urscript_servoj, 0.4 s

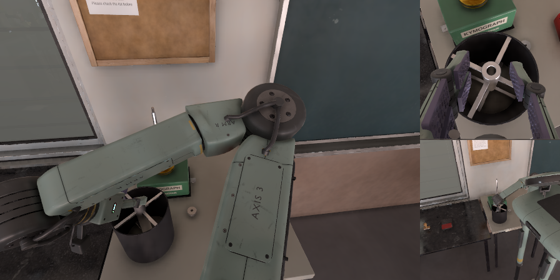R joints 44 115 -75 143 -95 108 -49, 592 68 212, 57 -36 -74, -54 -84 0, 46. Torso joints 609. Base. Camera 239 -26 614, 77 -24 -59, -30 -95 0
servoj([0.7686, 1.9996, -1.3023, 2.4987, -1.6556, 1.8814, -0.8628])
rq_move(156)
set_torso([0.609])
set_base([0.000, 0.000, 0.0000])

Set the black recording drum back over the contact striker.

servoj([0.6931, 2.0239, -1.3162, 2.4796, -1.5776, 1.9200, -0.7433])
set_base([0.000, 0.000, -0.0002])
